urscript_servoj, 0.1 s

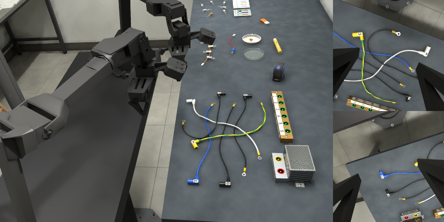R joints 60 11 73 2 94 63, 263 -100 268, -1 4 -100, 5 100 4, 66. L joints 52 19 69 2 90 57, 334 101 235, -1 -5 -100, -9 99 -5, 66. Camera 454 -770 817, -16 75 -64, 99 12 -10
servoj([1.0547, 0.2003, 1.2726, 0.0300, 1.6417, 1.1075]) # right
rq_move(0) # right
servoj([0.9144, 0.3256, 1.2016, 0.0417, 1.5792, 1.0020]) # left
rq_move(0) # left

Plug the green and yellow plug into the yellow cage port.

rq_move(35) # right
